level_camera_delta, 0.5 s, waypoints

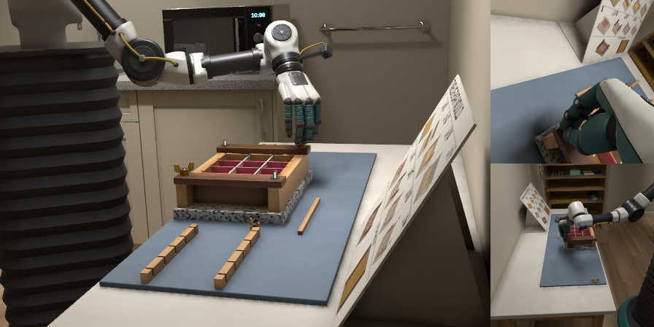R 120 277 1329, 0 100 0, 31 0 -95, 0, tips 11 39 124, 23 46 123, 4 59 125, -13 60 123, -28 54 110. Base. Camera 387, -1 24 97, 100 4 0

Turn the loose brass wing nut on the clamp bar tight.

R498502498500501501505t500496500i501503500m500503500r500503500l500503500 B500500500
